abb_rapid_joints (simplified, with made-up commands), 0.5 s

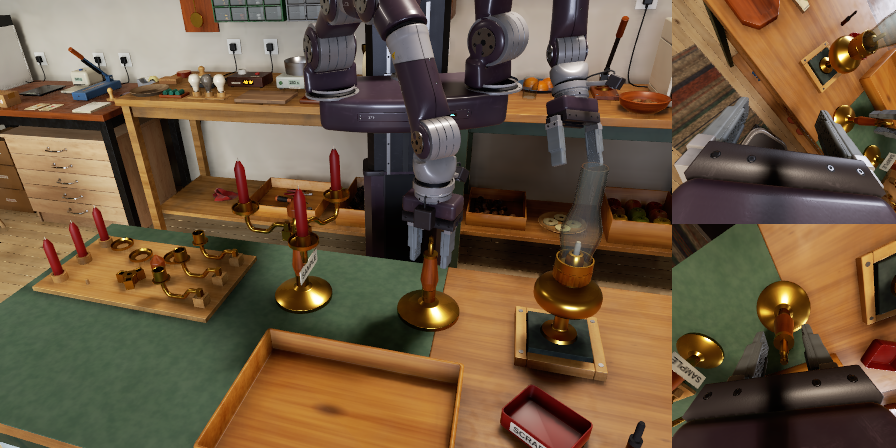R joints -25 47 25 73 0 34 54, 481 9 131, 1 0 -100, 48 88 1, 49. L joints 44 -10 51 134 -45 -30 -148, 301 314 235, 55 5 -83, 43 -87 24, 94. Torso joints 866. Base. Camera 1247 -93 633, -87 -8 -49, -6 100 -5
T_ROB_R: MoveAbsJ [-25.2,47.0,25.3,72.7,-0.2,34.4,53.8], v10, fine, tool0;
T_ROB_R: g_MoveTo 48.6;
T_ROB_L: MoveAbsJ [44.2,-10.2,50.6,134.0,-45.4,-29.6,-147.7], v10, fine, tool0;
T_ROB_L: g_MoveTo 94.0;
Set_torso [865.8];
Set_base [0.0,0.0,0.0];

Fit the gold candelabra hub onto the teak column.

T_ROB_R: MoveAbsJ [-25.1,44.4,25.1,73.9,0.3,35.7,-8.5], v40, fine, tool0;
Set_base [0.0,-0.1,0.0];
